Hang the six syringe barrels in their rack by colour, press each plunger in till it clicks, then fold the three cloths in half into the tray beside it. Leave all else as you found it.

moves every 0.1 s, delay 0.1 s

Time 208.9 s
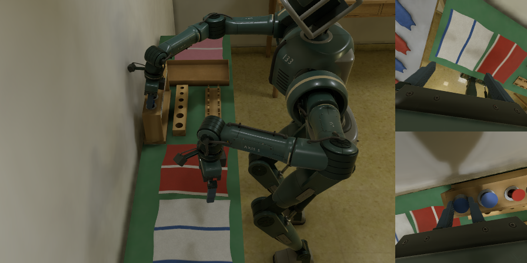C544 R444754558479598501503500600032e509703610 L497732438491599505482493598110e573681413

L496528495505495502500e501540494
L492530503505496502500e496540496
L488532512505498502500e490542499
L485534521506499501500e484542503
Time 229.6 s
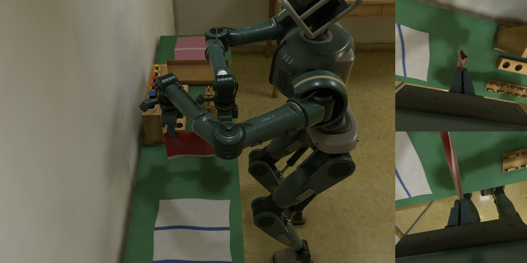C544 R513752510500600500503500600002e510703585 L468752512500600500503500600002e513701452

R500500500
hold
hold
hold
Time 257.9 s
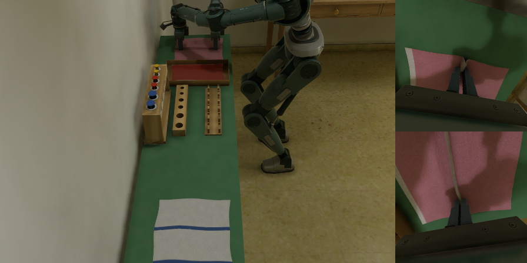C544 R512797717500600500503500600002e522725789 L468797719500600501503499600008e513725661

R500497501 L500498499
R500494500 L499495499
R500492500 L500492500
R500492501 L500491500
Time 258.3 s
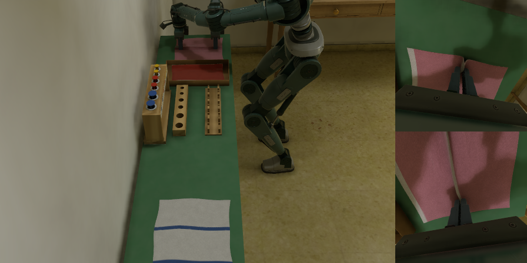C544 R512795717500600501503499600002e522724789 L468796719500600501503499600007e513724661

R500491500 L500491500
R500492500 L500492500
R500495500 L500495500
hold
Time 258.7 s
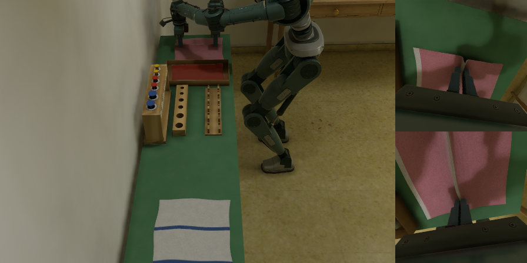C544 R512792717500600501503499600002e522722790 L468792719500600501503499600007e512722659

hold
hold
R500497500 L500497500
R500492500 L500492500
R500485500 L500485500
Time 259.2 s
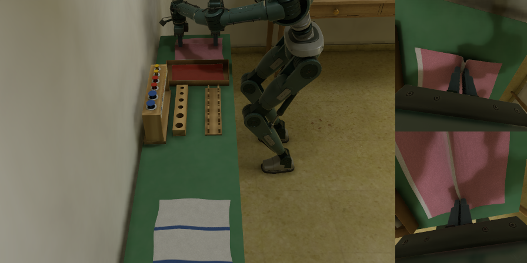C544 R512790717500600501503499600002e522721790 L468791719500600501503499600007e512722659

R500480500 L500480500
R500475500 L500475500
R500474500 L500473500
R500473500 L500473500
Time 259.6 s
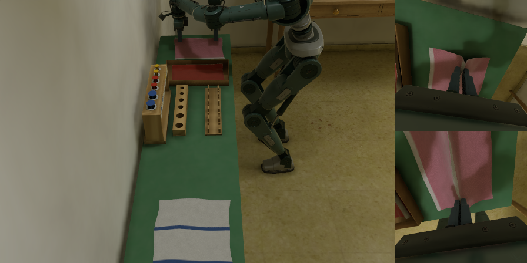C544 R512782717500600501503499600002e521718791 L468782719500600501503499600007e511719657

R500473500 L500474500500499500500
R500473500 L500473500e497485497
R500474500 L500473500e497483498
R500474499 L501473500
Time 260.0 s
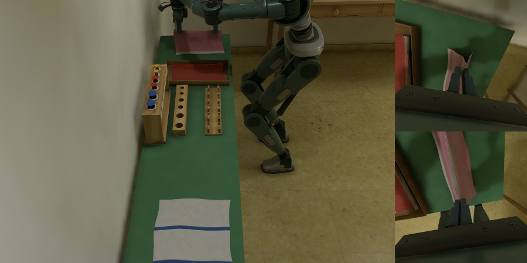C544 R512770717500600500503500600002e520712791 L468770719500600501503499600007e509713656

R500473499 L501474501
R500474499 L500474501
R500476500 L500475501
R500479500 L500479500
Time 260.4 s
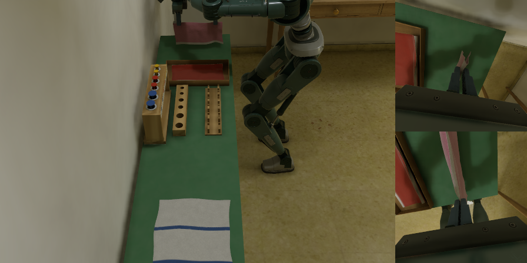C544 R512759717500600500503500600002e520706791 L468759719500600501503499600007e509707655

R500483500 L500483500
R500487499 L500488501
R500492500 L500492501
R500496500 L500495500
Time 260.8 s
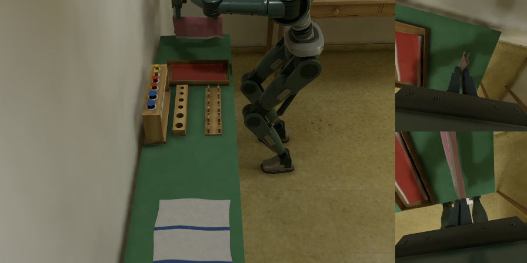C544 R513752716500600500503500600002e519702791 L468752719500600501503499600007e509703656

hold
hold
L500501500
hold
